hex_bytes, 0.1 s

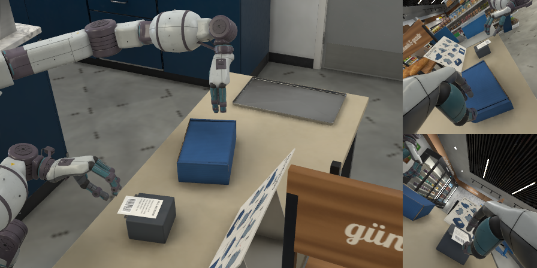R -306 962 1120, 64 75 -15, 74 -66 -15, 30, tips 22 33 154, 30 83 155, 5 83 154. L 17 930 1518, 0 100 0, 2 0 100, 30, tips 22 -33 153, 30 -83 155, 6 -84 155. Base. Camera 1084, -3 57 82, 100 4 0

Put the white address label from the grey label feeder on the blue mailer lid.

8127B985A72C7FD804BED800800800800800800800800800800800800800800800BF6800800800800800800800800800800800800
